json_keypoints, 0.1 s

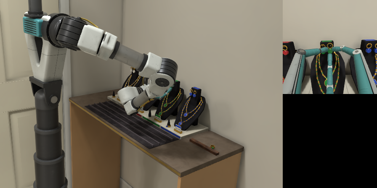R 659 -163 193, 99 -11 1, -9 -85 -52, 12, tips 0 -12 199, 12 7 199, -11 7 199. Base. Camera -651 -1277 722, 66 68 -32, 72 -69 4
{"arm": {"points": [540.1, -148.9, 191.4, 660.8, -148.8, 201.3, 657.9, -176.3, 184.3], "thumb": [0.0, -11.8, 199.5], "index": [11.6, 6.7, 199.5], "middle": [-10.8, 6.6, 199.5]}, "base": [0.0, 0.0, 0.000]}

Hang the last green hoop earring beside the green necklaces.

{"arm": {"points": [542.8, -149.3, 190.9, 662.9, -155.1, 197.6, 661.0, -172.0, 187.1], "thumb": [0.0, -5.6, 197.5], "index": [2.6, 2.1, 196.5], "middle": [-2.1, 2.0, 196.5]}, "base": [-0.1, 0.1, 0.000]}
